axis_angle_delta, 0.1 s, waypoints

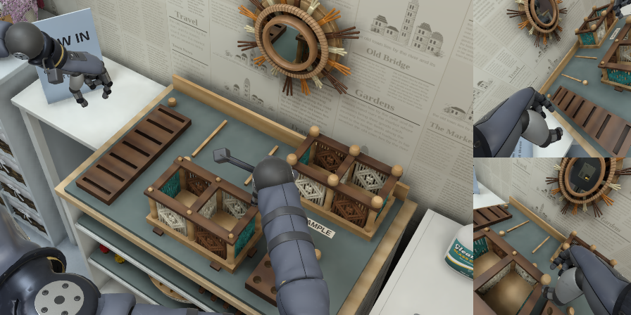R 550 -172 970, -9 18 -98, 93 36 -2, 21, tips 15 22 124, 15 72 125, 7 43 74, -10 42 64, -22 40 58. L 468 258 1017, 0 0 -100, -97 26 0, 21, tips 15 -22 125, 15 -72 126, 6 -43 74, -10 -40 66, -21 -39 60. Base. Camera -23 -618 1931, 48 43 -76, 68 -74 1

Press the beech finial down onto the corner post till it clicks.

right position: 1.9 0.7 0.5; rotation: -0.91 -0.41 0.01 8.6; gripper: 2.1; thumb: 0.0 0.0 0.0; index: 0.0 0.0 0.0; middle: 0.0 0.0 0.0; ring: 0.0 -0.1 0.1; little: 0.1 -0.1 0.1
left position: 0.0 0.0 0.0; gripper: 2.1; thumb: 0.0 0.0 0.0; index: 0.0 0.0 0.0; middle: 0.0 0.0 0.0; ring: 0.0 0.0 0.0; little: 0.0 0.0 0.0
base: 0.0 0.0 0.0
